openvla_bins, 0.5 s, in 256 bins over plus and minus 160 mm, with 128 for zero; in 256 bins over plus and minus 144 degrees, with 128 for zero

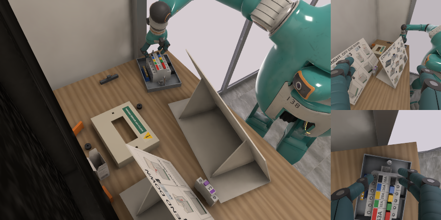R -48 -251 1030, -13 36 92, 87 -41 28, 51, tips 0 -34 146, 12 33 147, -12 35 147. L 401 96 375, -74 -24 63, 63 -58 51, 126, tips 0 75 145, 12 -74 147, -12 -74 147. Base. Camera 739, 7 -62 -78

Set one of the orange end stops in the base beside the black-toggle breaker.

112 134 81 125 122 119 54 128 138 128 128 118 128 128 117 128 128 128 128 128 128 128 255 128 128 128 128 128 128 128 128 128 128 128 128
